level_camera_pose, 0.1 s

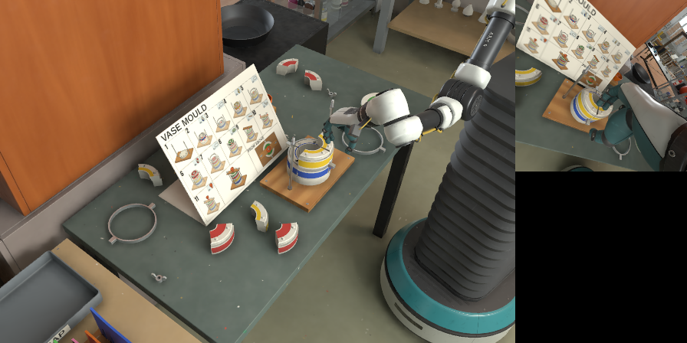R 223 929 993, -2 100 5, -71 -5 70, 46, tips 14 16 124, 23 77 125, 6 77 126, -10 40 66, -21 39 59. Base. Camera 1148, 0 72 69, 100 0 0
R556732498498600505429495570046t500500500i500500500m500500500r500500500l500500500 B500500500

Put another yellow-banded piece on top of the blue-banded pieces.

R556732498498600505429495571046 B502499502
